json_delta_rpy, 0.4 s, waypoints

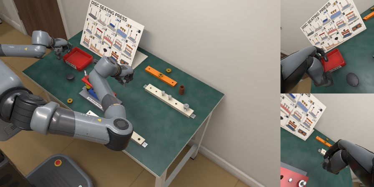R 560 -149 192, 1 0 -100, 100 -6 1, 10, tips 16 33 123, 25 60 124, 6 58 124, -13 42 57. L 490 259 144, 0 0 -100, -97 -26 0, 19, tips 17 -22 108, 26 -70 109, 6 -44 75, -13 -40 67. Base. Camera -29 -815 1222, 45 42 -79, 69 -73 0

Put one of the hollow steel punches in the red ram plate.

{"right": {"position": {"x": -64.9, "y": 80.4, "z": 0.9}, "rotation": {"roll": 0.0, "pitch": 0.3, "yaw": 0.1}, "grip": 0.00, "thumb": {"thumb_x": 1.5, "thumb_y": 9.9, "thumb_z": -3.0}, "index": {"index_x": 0.0, "index_y": -4.9, "index_z": -1.5}, "middle": {"middle_x": 0.0, "middle_y": -5.0, "middle_z": -2.1}, "ring": {"ring_x": 0.2, "ring_y": -0.8, "ring_z": 0.4}}, "left": {"position": {"x": -0.1, "y": 0.0, "z": 0.0}, "thumb": {"thumb_x": 0.0, "thumb_y": -0.1, "thumb_z": 0.0}, "index": {"index_x": 0.2, "index_y": 0.0, "index_z": 0.0}, "middle": {"middle_x": 0.0, "middle_y": 0.0, "middle_z": 0.1}, "ring": {"ring_x": -0.2, "ring_y": 0.0, "ring_z": -0.6}}}
